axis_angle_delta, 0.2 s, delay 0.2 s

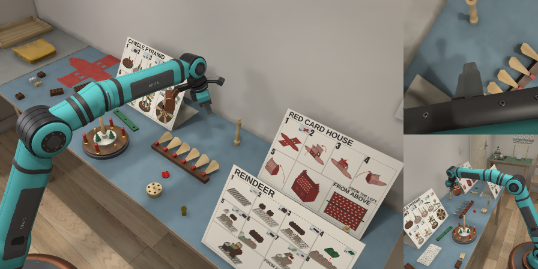R 887 -401 181, 17 -26 -95, -84 -54 0, 0. Base. Camera -153 -813 1081, 68 29 -68, 40 -91 1

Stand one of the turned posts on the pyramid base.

position: 0.2 -0.4 0.7; rotation: 0.96 0.29 0.02 0.4; gripper: 4.0
base: 0.0 0.0 0.0
